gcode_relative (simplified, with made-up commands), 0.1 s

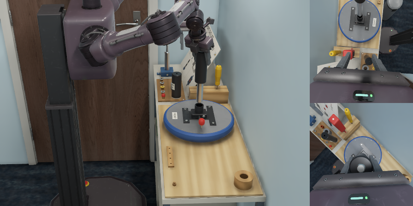R 501 -44 331, 24 25 -94, 73 -69 0, 49. L 486 181 300, -2 -34 -94, -100 5 0, 66. Base. Camera 179 -1620 1035, 7 87 -50, 100 -8 0

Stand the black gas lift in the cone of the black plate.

T1 G91 G1 X0.0 Y0.0 Z-2.0 A0.0 B0.0 C0.0 S39.3
